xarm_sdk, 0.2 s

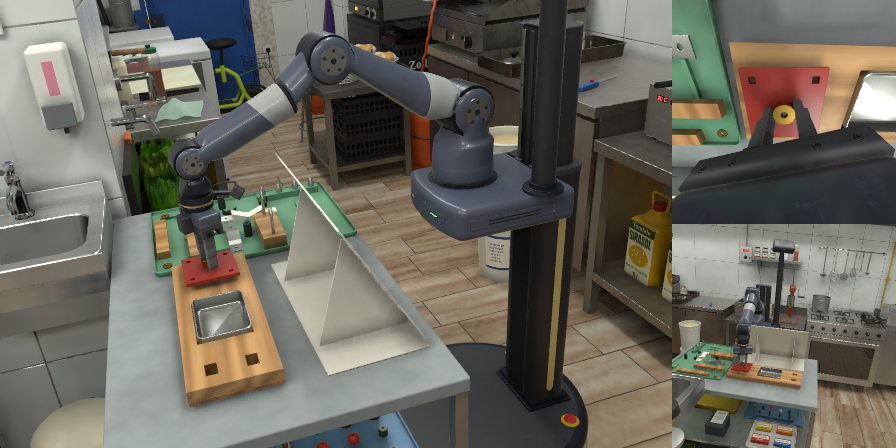R 686 77 930, 0 0 -100, -31 95 0, 30. Base. Camera 712 1295 1556, -22 -87 -43, -95 28 -8
arm.set_servo_cartesian([686.4, 77.1, 930.2, 180.0, 0.0, -162.1])
arm.set_gripper_position(230)
base.move(0.0, 0.0, 0.0)

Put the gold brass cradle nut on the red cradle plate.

arm.set_servo_cartesian([686.1, 77.3, 930.3, 180.0, -0.1, -162.1])
arm.set_gripper_position(346)
base.move(0.0, -0.1, 0.0)
